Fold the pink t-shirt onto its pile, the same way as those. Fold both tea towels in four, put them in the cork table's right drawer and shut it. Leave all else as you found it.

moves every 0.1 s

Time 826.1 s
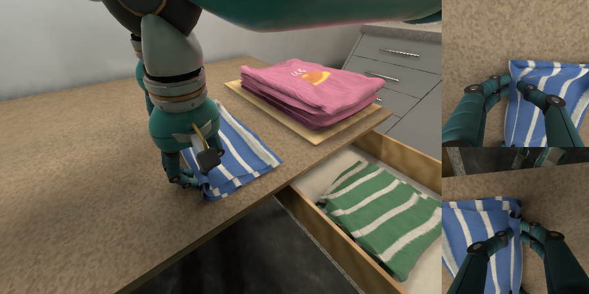C546 R491556287502600501413503452005t500491646i512512648m488514648e564490284 L470558329503600501588497548004t500508644i512487647m488487646e416468285 E500546

Ri500491499 Lm500517492
R502502501i500491499 Lt500482490
Rt500501500i500491498
Rt500505498i500492496m500494498 L500501501
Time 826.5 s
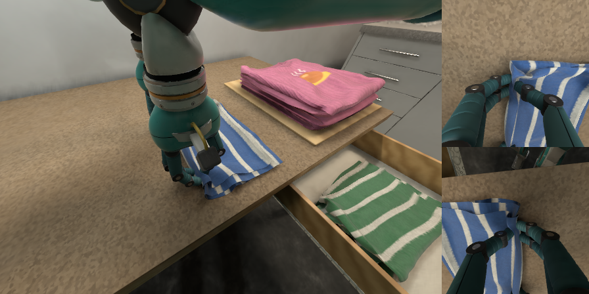C546 R491556288502600501413503452004t500490646i512509649m488513647e564490284 L470557329503600501588497548001t500506643i512488647m488488646e416468285 E500546

Rt500514494i500486493m500488495
Rt500522488i500480489m500482492
Rt500522487i500479489m500481491
Rt500521488
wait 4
R502498501 L501497501
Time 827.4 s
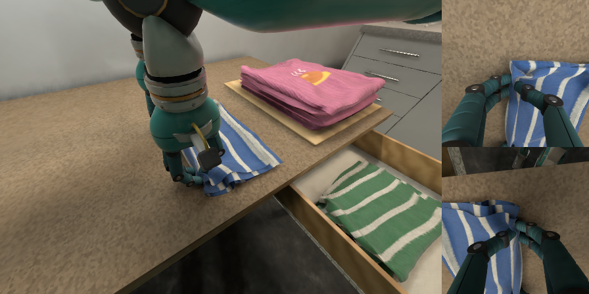C546 R492556288503600502413503452000t500493644i512507648m488511646e564490284 L470557328503600501588497548001t500506643i512488647m488488646e416468285 E500546

R503494501 L502493502
R503491501 L502491502
R503491501 L502491502
R502491501 L501491502
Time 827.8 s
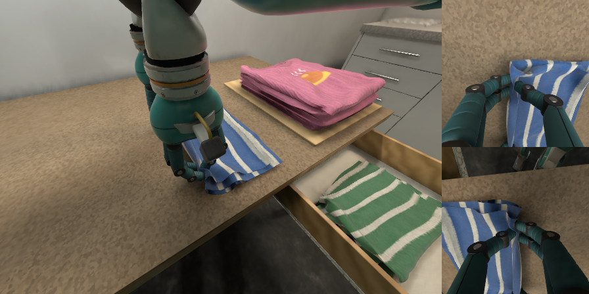C546 R493553288503600502413503452000t500493644i512507648m488510646e565488285 L471554329503600501588497548000t500506643i512488647m488488646e416466285 E500546

R502491500 L501491501
R502491500 L502491501
R502492501 L502492501
R502492501 L502492501
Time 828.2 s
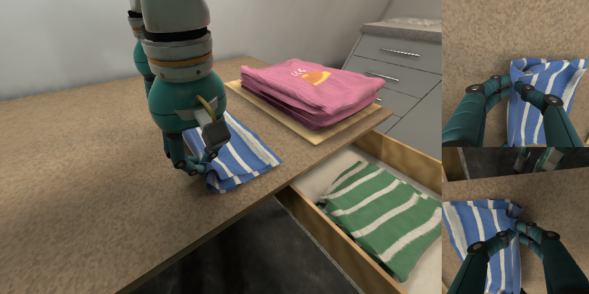C546 R494549289503600502413503452000t500493644i512507648m488510646e566486285 L472550329503600502588497548000t500506643i512488647m488488646e417464285 E500546

R502492501 L502492501
R501495500 L501495501
hold
hold
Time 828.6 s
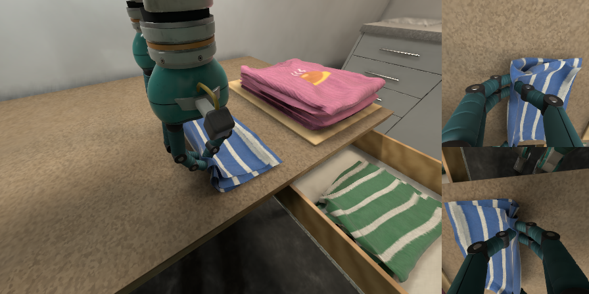C546 R494547289503600501413503452000t500493644i512507648m488510646e567485286 L473548330503600501588497548000t500506643i512488647m488488646e417463285 E500546

R505496503 L503494502500499500500
R510491505 L507488504
R511487506 L510485505
R511487506 L510486505
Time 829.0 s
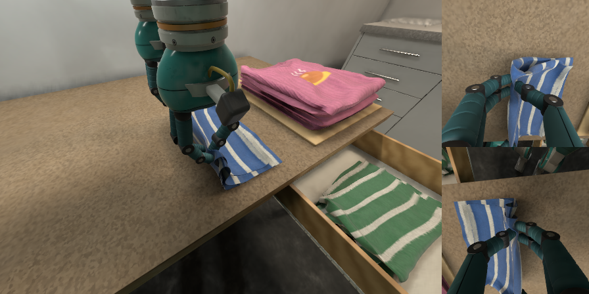C546 R497543291503600502413503452000t500493644i512507648m488510646e570483286 L475543331503600502587497549000t500506643i512488647m488488646e419461286 E500546

R511485506 L510485506
R511483506 L511484506
R511482506501500499500 L512482506
R512481506 L512481506501500499500
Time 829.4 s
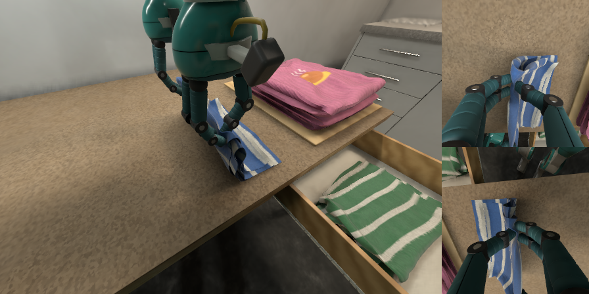C546 R502536293503600502413504452000t500493644i512507648m488510646e574478286 L480536334503600502587497549000t500506643i512488647m488488646e423458287 E500546

R513479507500499499500 L512478506
R514477508 L512476506500499499500
R515475508500498500500 L511475506500497500500
R515475508500497499500 L510475505500496500500
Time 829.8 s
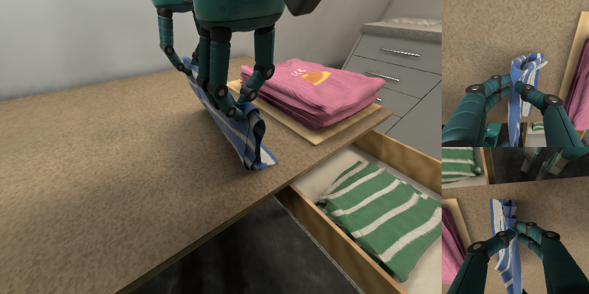C546 R508526297504600503414504450000t500493644i512507648m488510646e580472286 L485526337504600502586495551000t500506643i512488647m488488646e427453287 E500546

R513475507501496499500 L508476503500496499500
R511477505501495499500 L505478501501496499500
R509481504500494499500 L501481500501494499500
R507483503500493499500 L498483497500492499500
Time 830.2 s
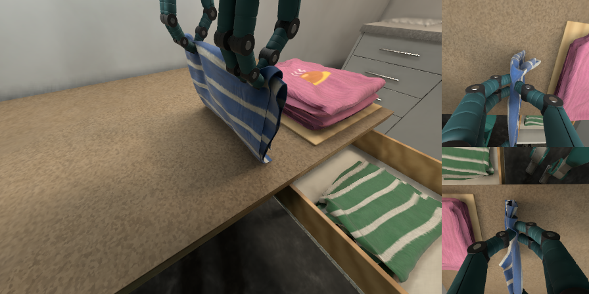C546 R513516299505600504418506443000t500493644i512507648m488510646e584466286 L488516337505600504582494557000t500506643i512488647m488488646e429449287 E500546

R508485504501491499500 L495485494500490499500
R509486504501488498500 L494485493501489499500
R510487505501486498500 L494487491501487499500
R510488506501486499500e510483496 L494488490501486499500
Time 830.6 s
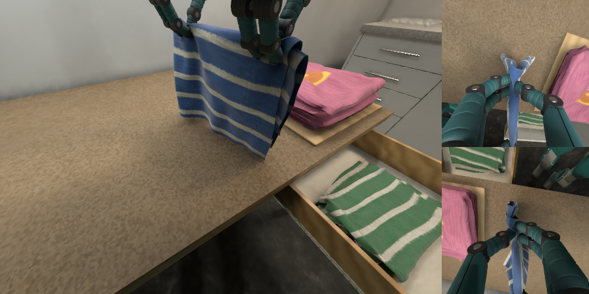C546 R517509301506600506429509430000t500493644i512507648m488510646e586462285 L485509334506600506571492570000t500506643i512488647m488488646e424444285 E500546

R510490507500486499500e510479496 L494490489501485499500
R509491507501486499500e509485496 L494492489501485499500
R507494507501486499500e507494497 L494495490500486499500
R506495507501487499500 L495495491500488499500
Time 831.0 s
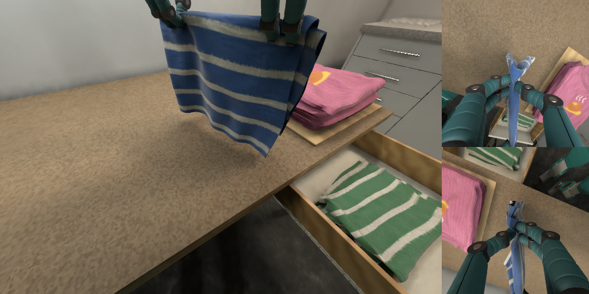C546 R521506304505599509446510416000t500493644i512507648m488510646e590456283 L483506330505599509554490584000t500505643i512488647m488488646e419440283 E500546

R506497507501488499500 L496497490501488499500
R505498507501488499500 L496497490501488500500e493490495
R504497507501489500500 L496497490501488500500
R503497507501489500500 L496498490501489500500
